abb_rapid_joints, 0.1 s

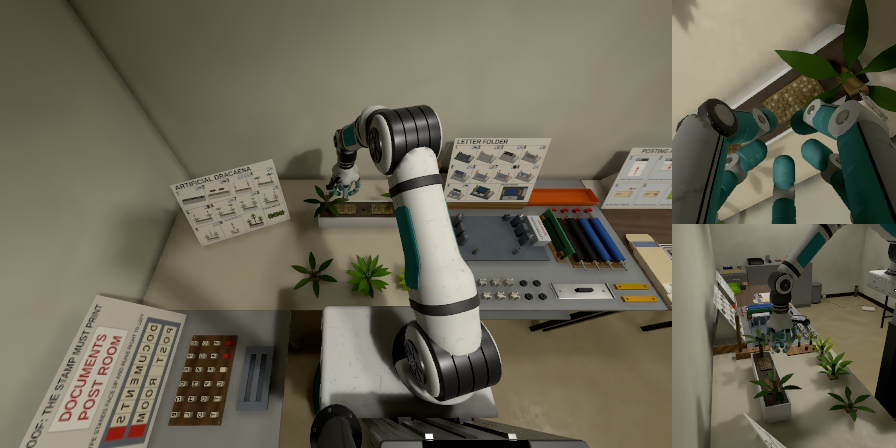R joints -14 53 81 0 46 13, 669 152 262, 0 0 -100, 100 1 0, 28, tips 0 -22 147, 21 -7 146, 13 18 147, -13 18 147, -21 -7 146. Torso joints 866. Base. Head 0 57. Camera 13 188 1048, 54 0 -84, 0 -100 0
MoveAbsJ [-13.9,52.7,80.9,0.2,46.0,13.3], vmax, fine, tool0;
g_MoveTo 28.0;
Set_thumb [0.0,-22.3,146.9];
Set_index [20.9,-6.8,146.2];
Set_middle [13.1,17.7,146.7];
Set_ring [-12.8,17.5,146.8];
Set_little [-20.6,-6.7,146.3];
Set_torso [865.9];
Set_base [0.0,0.0,0.0];
Set_head [0.0,57.3];

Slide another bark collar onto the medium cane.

MoveAbsJ [-10.3,49.1,89.6,-0.2,41.5,9.3], vmax, fine, tool0;
Set_index [21.2,-6.8,146.2];
Set_middle [13.1,17.6,146.7];
Set_ring [-12.6,17.5,146.8];
Set_little [-20.5,-6.8,146.4];
Set_base [-0.1,0.0,0.0];
